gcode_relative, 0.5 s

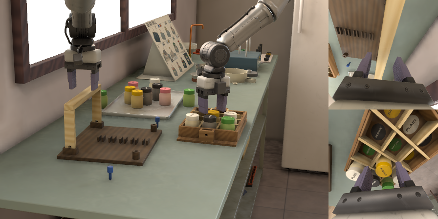R -71 2 82, 0 0 -100, -48 -88 0, 58. L 198 310 179, 0 0 -100, 93 36 0, 55. Base. Camera -806 1523 539, 50 -83 -27, -85 -52 2

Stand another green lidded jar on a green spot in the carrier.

T1 G91 G1 X51.4 Y-57.3 Z18.3 A0.0 B0.0 C0.0 S58.4
